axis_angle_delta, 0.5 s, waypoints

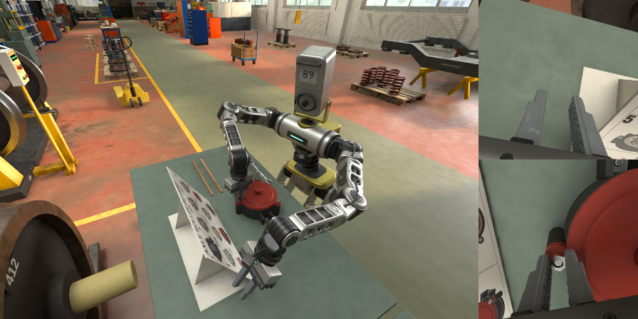R 463 5 92, -1 0 -100, -100 2 1, 16. L 706 319 149, 56 -10 -82, -18 -98 0, 26. Base. Camera 888 539 774, -51 -64 -58, -78 62 0

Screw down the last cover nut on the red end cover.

right position: 0.0 0.0 0.1; rotation: 0.00 0.00 1.00 55.5; gripper: 3.1
left position: -0.1 0.0 0.1; rotation: 0.10 -0.36 -0.93 0.5
base: 0.0 0.0 -0.1
